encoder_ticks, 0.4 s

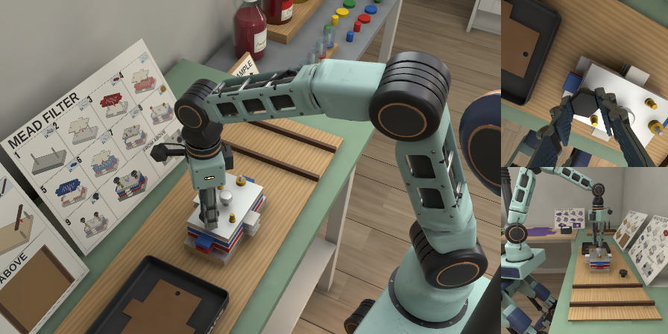R joints -44 17 -29 104 9 62 139, 454 148 933, 0 0 -100, 79 -62 0, 35. Torso joints 239. Base. Camera -52 665 1824, 42 -54 -73, -79 -62 1
1549,2241,1713,3229,2156,2751,3632,35,239,0,0,2048

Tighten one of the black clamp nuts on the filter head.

1474,2251,1621,3237,2192,2746,4001,51,239,0,0,2048
